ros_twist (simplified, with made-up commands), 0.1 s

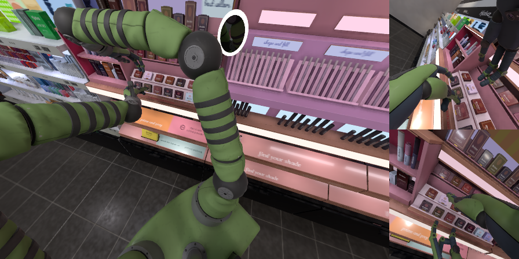R 653 -177 186, -1 -5 -100, 44 -90 4, 0, tips 68 108 100, 24 118 141, 6 120 144. L 634 -221 117, 45 -83 -32, -85 -51 11, 10, tips 17 -42 146, 23 -112 143, 5 -22 96. Camera 32 -49 513, 48 -39 -79, -64 -77 0

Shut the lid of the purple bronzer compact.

finished: true
